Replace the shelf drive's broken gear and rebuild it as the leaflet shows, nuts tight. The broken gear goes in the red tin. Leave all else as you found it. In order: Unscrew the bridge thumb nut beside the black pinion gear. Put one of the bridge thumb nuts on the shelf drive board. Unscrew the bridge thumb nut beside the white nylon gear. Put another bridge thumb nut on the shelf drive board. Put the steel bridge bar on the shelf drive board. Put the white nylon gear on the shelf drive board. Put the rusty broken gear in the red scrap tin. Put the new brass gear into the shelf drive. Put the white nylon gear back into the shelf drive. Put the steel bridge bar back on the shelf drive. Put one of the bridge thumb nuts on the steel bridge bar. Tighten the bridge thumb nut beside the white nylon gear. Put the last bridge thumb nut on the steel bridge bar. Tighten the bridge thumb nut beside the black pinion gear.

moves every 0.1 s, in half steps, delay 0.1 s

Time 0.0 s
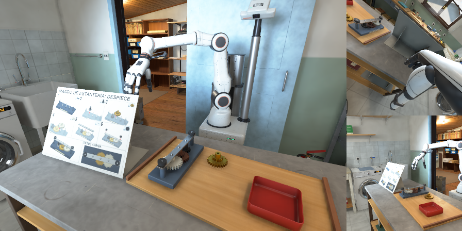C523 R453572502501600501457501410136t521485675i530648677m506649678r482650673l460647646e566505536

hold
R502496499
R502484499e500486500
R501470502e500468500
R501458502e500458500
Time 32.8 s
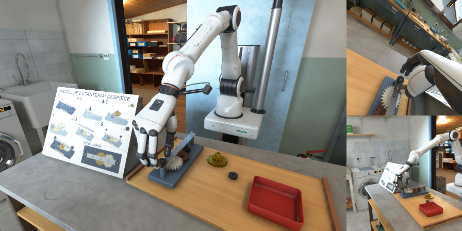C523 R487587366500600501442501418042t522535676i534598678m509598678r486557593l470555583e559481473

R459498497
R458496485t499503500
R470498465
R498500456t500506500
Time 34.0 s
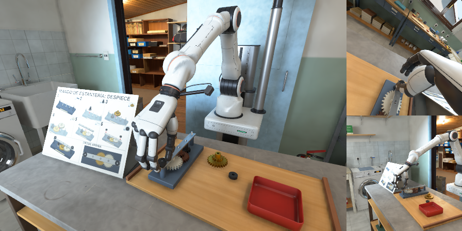C523 R487586363500600500442500418040t528536677i534598678m509598678r486557593l469556585e558482471

R451504493t493496500
R468504469t494501500
R488504456498500501500t496505499
R518502458t500507499
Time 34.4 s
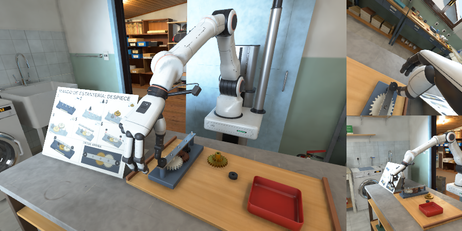C523 R479587360501600501442501418050t517527677i534598678m509598678r486557593l469556585e553485468

R540502473t505508499
R552500498t510505500
R550502524t512498502
R527502545t507494502
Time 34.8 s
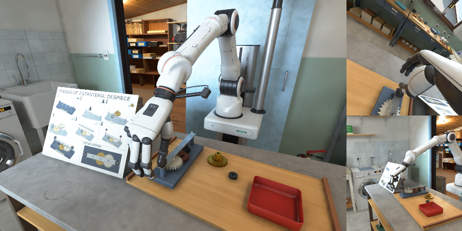C523 R485586356500600501443500418035t517542675i534598678m509598678r486557594l469556585e555485466

R502504552t504488503
R473504544t499488502
R456504525t495490502
R452504497t493494501
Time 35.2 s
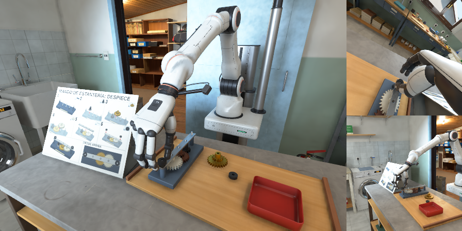C523 R485586364500600500442500418043t529533677i534598678m509598678r486557594l469556585e558482471

R462506474t492499500
R485506458t494505499
R511504456t498508499
R538502470t503509499
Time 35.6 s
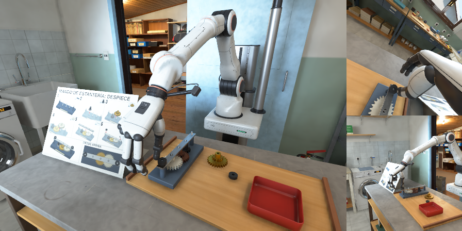C523 R479586359501600501443501418050t514527677i534598678m509598678r486557594l469556585e553486466

R553502489t510508500
R552502515t517504501
R539502540t516494503
R507504551t508489503
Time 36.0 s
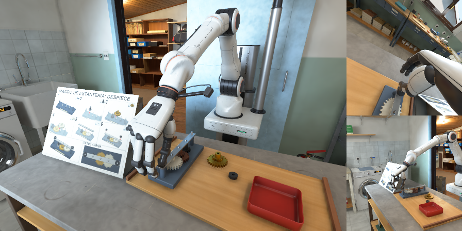C523 R488586358499600500443500418030t522547674i534598678m509598678r486557594l469556585e556484467

R479506547t502486503
R459502525t498491501
R450502504t493494501
R460502478t491501500
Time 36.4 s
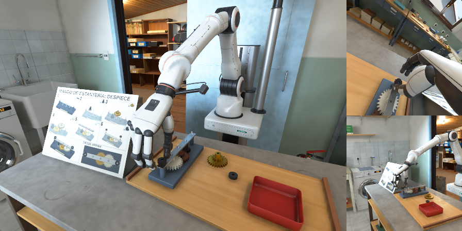C523 R483586364500600500442500418050t530527678i534598678m509598678r486557594l469556585e557482471

R478502459t492508499
R507502454t497512498
R532502462t503514499
R549502487t509510499
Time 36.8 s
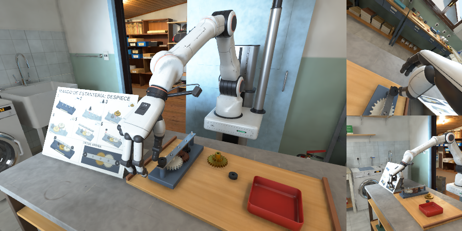C523 R480586357500600501443501418046t511531676i534598678m509598678r486557594l469556585e552486465

R556502512t515505501
R540502537t511496501
R512502551t506491502
R481504548t501488502
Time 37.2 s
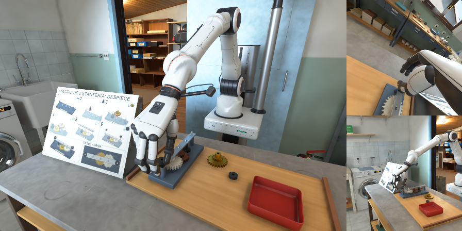C523 R489586360499600500443500418032t527545675i534598678m509598678r486557594l469556585e557483468

R461504531t496489502
R452504507t493492502
R455506485t491498501
R476504463t494504500
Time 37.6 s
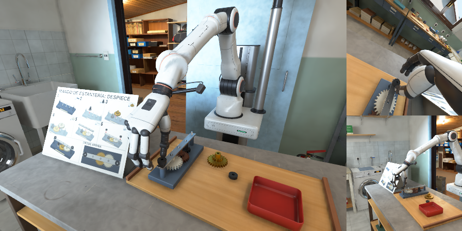C523 R481586364500600500442500418050t524527678i534598678m509598678r486557594l469556585e556483470

R501502453t498507499
R529498462t503507499
R548500483t507504500
R553500509t508498501
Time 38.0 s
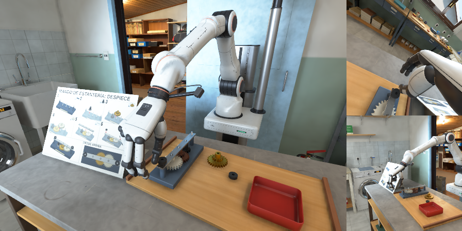C523 R482586356500600500443501418038t517539676i534598678m509598678r486557594l469556585e553486465

R540502535t505495501
R514502550t501491502
R492502552t499492501
R491502543t496495501
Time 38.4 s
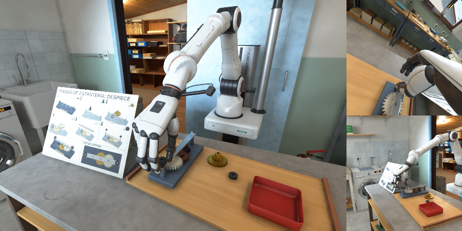C523 R488586362499600500442499418042t526535677i534598678m509598678r486557594l469556585e558482470

R500504533t496498500
R505500519t498501500
Rt499503499
R502498503
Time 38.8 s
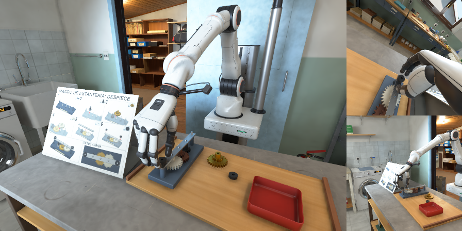C523 R488587368500600500442500418044t522532677i534598678m509598678r486557594l469556585e559481474

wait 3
R503500500t500505500i500494500m500494500
R504502499t500510500i500489500m500488500
R504502499t500511500i500488500m500488500
Rt500509500i500494500m500494500
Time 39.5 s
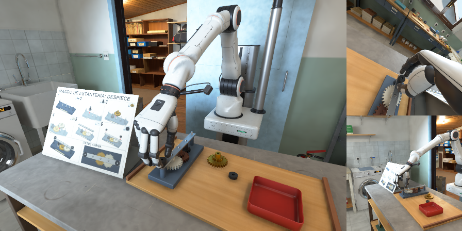C523 R488587367500600500442500418031t522540676i534592678m509592678r486557594l469556585e559481474

R501496502t500498500i500499500
R501494504t500504498i499497499m500496498r500500499l501500499
R500492503t501512496i498493497m500492496r500500496l501500496
R501492502t501517495i498491497m499490496
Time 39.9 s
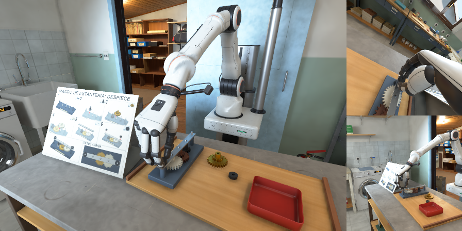C523 R489587367500600500442500418023t522543676i534587678m509588679r486557593l470556585e559481474

R501494502r500500496l501501496
Rt501517496i499492498r500500496l501501496
Rr500500496
Rt502516495m500491496r500501496l500501497
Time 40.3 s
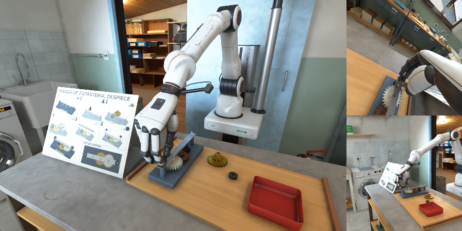C523 R489586367500600500442500418020t521545676i534586678m508586678r486557588l470557579e560480474

R500496503r499501496l500501497
R500484503
R501472502r499501496l500501497
R509472498500504500500
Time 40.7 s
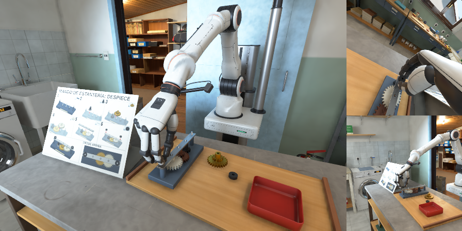C523 R489585367500600500442500418020t522545676i534586678m508586678r486558583l470558575e560480474

R516482495500510500500
R525498490500518500500r500502499l500501499
R536510484502524499500
R544520481502528499500
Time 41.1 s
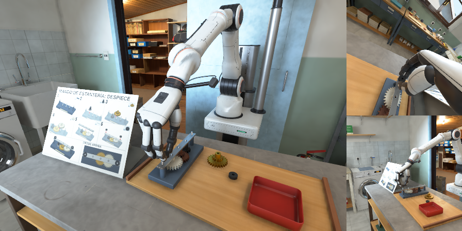C523 R491581366500600500438500422020t522545676i534586678m508586678r486558580l469559573e562479475

R547524479501530502500r500502499
R554530475501536502500
R562532472500542500500
R562532472500542500500
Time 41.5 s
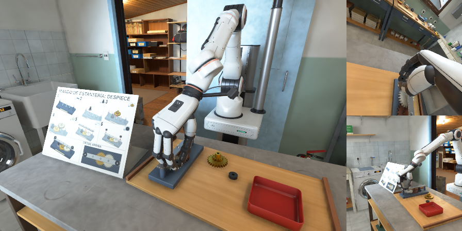C523 R500586361500600500422500437020t522545676i534586678m508586678r486561580l469560573e565480470

R557530473501540502500
R551530475501534502500
R545530480503528500500
R531532488502520499500
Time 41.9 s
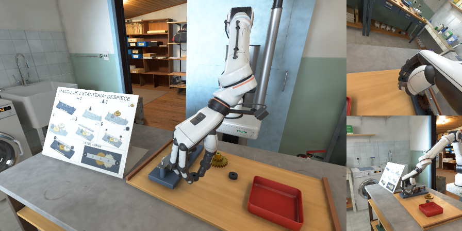C523 R514594354500600499406499467020t522545676i534586678m508586678r486561579l469560572e569485460

R518536494502512499500
R509538498500506500500
R503532500
R500524503499500498500
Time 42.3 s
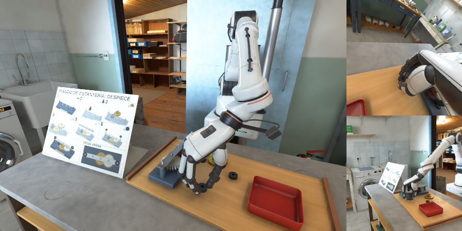C523 R519602352499600500402499478020t522545676i534586678m508586678r486561579l469560572e570489453

R500516503
R500510503
hold
hold
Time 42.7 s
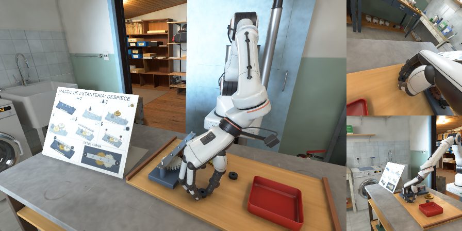C523 R519606352500600500402500478020t522545676i534586678m508586678r486561579l469560572e570490452

hold
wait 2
R498498504
hold
hold
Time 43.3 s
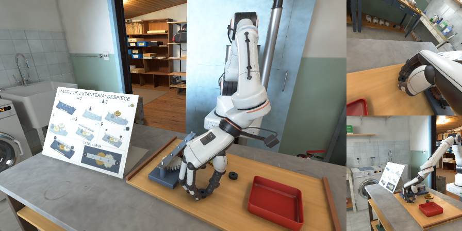C523 R519606352500600500402500478020t522545676i534586678m508586678r486561579l469560572e569490452

hold
Rt501510497i499495498m500495498
R500496503t500502500i500499500m500499500
Rt500499500i500501500m500501500
R500492503t500499500i500502500m500501500
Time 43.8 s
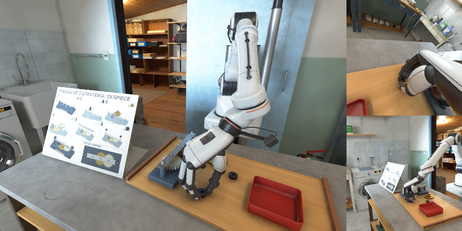C523 R519606352500600500402500478022t521544676i534586678m508587678r486561579l469560572e569490452

R500480503t500499500i500502500m500502500
R498464507500502500500t500498500i500503500m500503500
R492446516500508500500t500492500i500509500m500509499r500498503l501498503
R488434530500516500500t500487500i500514500m500513499r500499505l500498504
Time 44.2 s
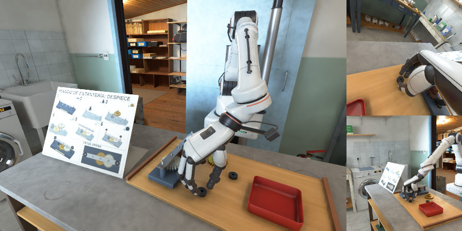C523 R518601353500600500402500479027t521541676i534589678m509590678r486561579l469560573e570488454

R480440552502528499500t500485500i500516500m500515500r500496506l501497508
R470450569502538499500t500491500r500498508l500499505
R465458581502542499500r500500506l500500504
R463460585502544499500r500501505l501500502
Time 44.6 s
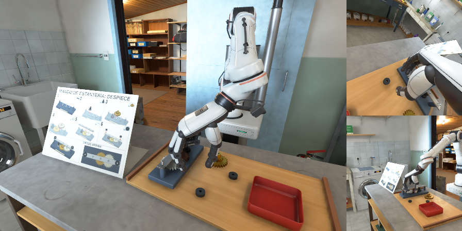C523 R513588365500600499400500503059t521526676i534607678m509606678r486557588l469557580e570484461

R464462584503544500500r500500503l501500502
R468466579503544500500l501500502
R472472571503538500500r500499502l500500502
R474480561504532499500l500499502
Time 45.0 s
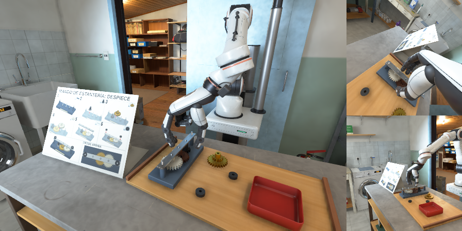C523 R506581382500600498406501535060t521526676i534607678m509607678r486558592l470557583e570481468

R480498546504524499500
R486518534503518500500l501499501
R494526518503510500500
R498522507
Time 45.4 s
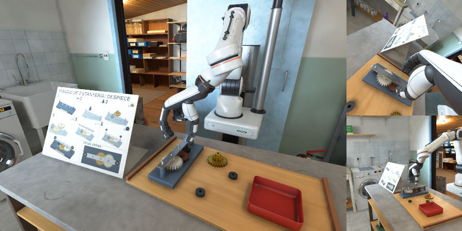C523 R502582391500600499413501550060t521526676i534607678m509607678r486557594l470555585e568480470

R500512503
hold
hold
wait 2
R500510503t500505500i499494500m500495500
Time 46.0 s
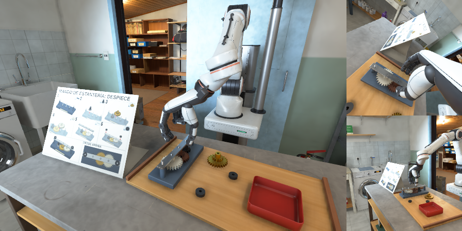C523 R502584391500600500413500550060t521526676i534607678m509607678r486557594l470555585e568481469

R500522503t500511500i499489500m500489500
R501530502t500511500i500488500m500488500
R501530502t500510500i500488500m500488500
R501524502t500509500i500488500m500488500
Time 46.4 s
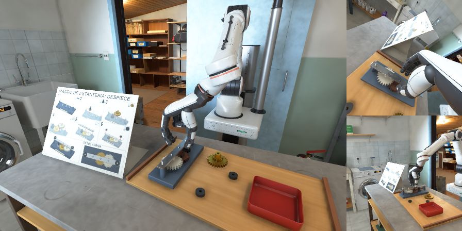C523 R502588391500600500413500550040t521535676i533597678m509597678r486557594l470555585e567482467

R500516503t500509500i500489500m500489500
Rt500509501i500494500m500495500
Rt500502499i500498499m500498498
R501500502t502513495i498494497m500494496r500501497l500501497
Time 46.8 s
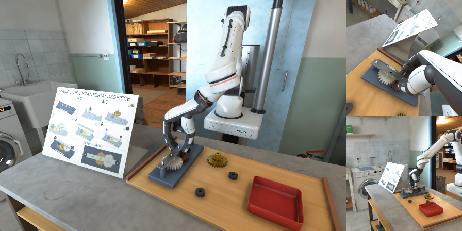C523 R502592391500600500413500550021t521544677i534586679m509586679r486557594l470555585e567482466

Rt503523491i498488495m500488494r500500496l501500496
Rt503526490i498487495m499487494r500500496l501501496
Rt503526491i498486495m499486494r499500496l501501496
Rr499500496
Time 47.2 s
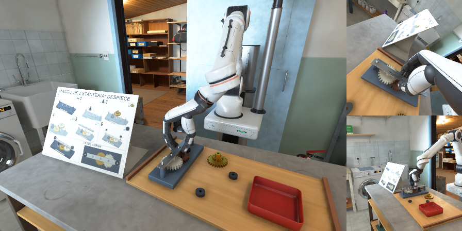C523 R502593391500600500413500550018t522546675i534585677m509585677r486557590l470556581e567482466

Rr500501496l500501497
R500492503m499486495r500501496l500501497
R501484502
R501476502r500501496l500501497
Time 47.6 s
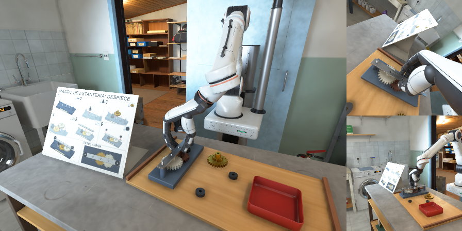C523 R502592391500600500413500550018t522545676i534585677m509585677r486558585l470558577e567482466

R501470502
R500472503r500501497l500501497
R500476503r499502498
R498482501
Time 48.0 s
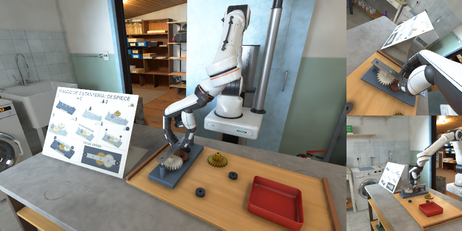C523 R502587391500600500413500550018t521545676i534585677m508585678r486559581l469559573e567481468

hold
hold
hold
hold
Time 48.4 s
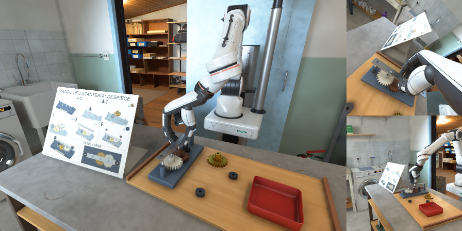C523 R502585391500600500413500550018t522545676i534585677m508585678r486560580l469559572e567481468

R504484502
R506470498500502500500
R514470489500508500500
R524484479500512500500
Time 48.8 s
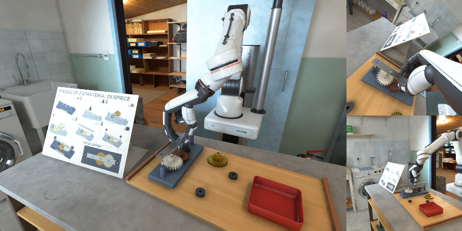C523 R503583391500600500414500551018t522545676i534585677m508585678r486560580l469559572e568481469

R538504468500516500500
R549522459500522500500
R559536449500526500500
R564542442502528499500
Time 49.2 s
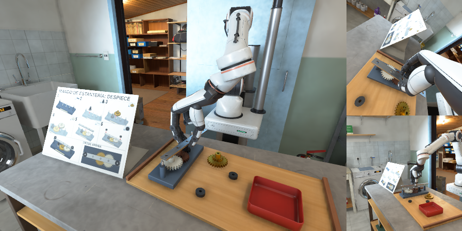C523 R510583383500600500421500561018t522545676i534585677m508584678r486560580l469559572e568484461

R564542442500530497500
R564540445499530498500t502526491r500501499
R559536451499526498500
R551532458498522497500
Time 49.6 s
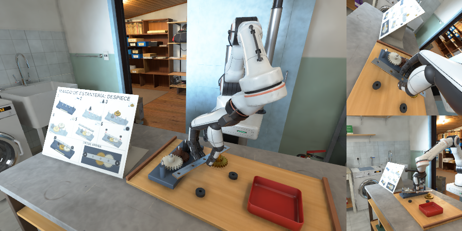C523 R522592372499600501435499576018t522545676i534585677m508584678r486560580l469559572e569496444

R538526465498518497500
R529522472498514497500
R516524485498508497500
R505526496
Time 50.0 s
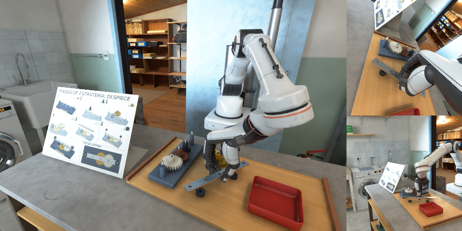C523 R534599362499600501449499586018t522545676i534585677m508584678r486561579l469559572e570507434

R500522503
R498514504
hold
R498498501
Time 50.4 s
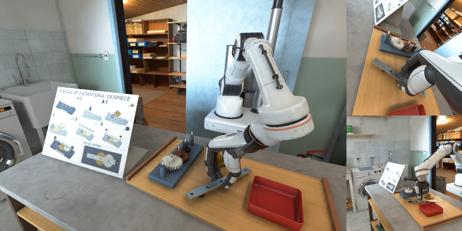C523 R535605361500600500450500587018t522545676i534585677m508584678r486561579l469559572e570509432

hold
hold
hold
Rt501520494i498490497m500490495
Rt500507498i499497499m500496498
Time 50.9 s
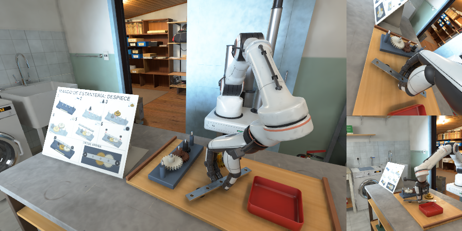C523 R535605361500600500450500587018t522545676i534585677m508584678r486561579l469559572e570509432

Rt500499500i500501500m500501500
R498492504t500499500i500501500
R498480504t500499500i500502500m500502500
R492466506500502500500t500499500i500502500m500502500
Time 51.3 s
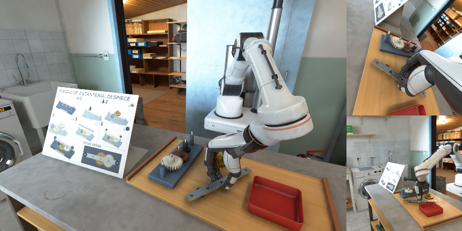C523 R534604361500600500450500587022t521542676i533586678m509586678r486561579l469559572e570509432

R477454513500504500500t500495500i500506500m500507500r500499502l500499502
R456450522500506500500t500489500i500512500m500513500
R432452533500508500500t500484500i500516500m500517500r500497508l501497507
R414456542500510500500i500514500m500514500r500498506l501499504
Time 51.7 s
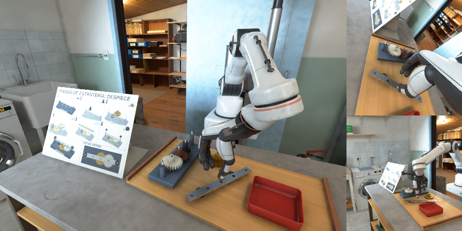C523 R529596363500600500452500588035t521537676i533593678m509594678r486560581l468558574e568505435

R405460547500512500500l501498507
R408462545501512502500t500498501r500500503l501499506
R417464540501510502500
R429470536501508502500r500500503
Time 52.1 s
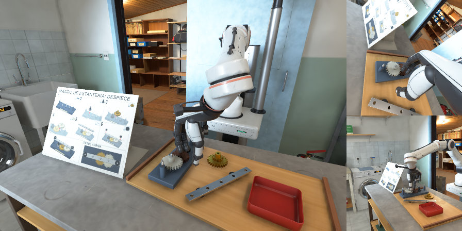C523 R507586374500600499461501592061t521525677i533607678m509607678r486558589l469555583e560502441

R444480529501506502500r500500503l501500501
R456490522501506502500r500500503
R474504513r500500503
R488514507
